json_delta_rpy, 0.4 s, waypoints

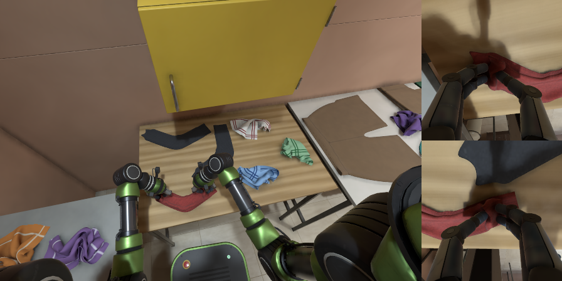R 406 -27 803, 0 0 -100, 17 -99 0, 13, tips 0 -16 145, 12 14 147, -12 14 147. L 414 171 803, 5 0 -100, -22 -97 -1, 13, tips 0 15 146, 12 -15 147, -12 -14 147. Base. Head -9 54. Camera 104 -11 1622, 57 -9 -81, -15 -99 0

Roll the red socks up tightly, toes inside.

{"right": {"position": {"x": 0.8, "y": -4.4, "z": 0.1}, "grip": 0.16, "thumb": {"thumb_x": 0.0, "thumb_y": -3.3, "thumb_z": -0.1}, "index": {"index_x": 0.0, "index_y": 3.6, "index_z": 0.0}, "middle": {"middle_x": 0.0, "middle_y": 4.5, "middle_z": 0.0}}, "left": {"position": {"x": 1.9, "y": 4.4, "z": -0.1}, "grip": 0.16, "thumb": {"thumb_x": 0.0, "thumb_y": 3.6, "thumb_z": 0.0}, "index": {"index_x": 0.0, "index_y": -3.4, "index_z": 0.0}, "middle": {"middle_x": 0.0, "middle_y": -4.5, "middle_z": 0.0}}, "base": {"forward": 0.2, "left": 0.0, "turn_left": 0.0}, "head": {"pan": 0.0, "tilt": -0.1}}
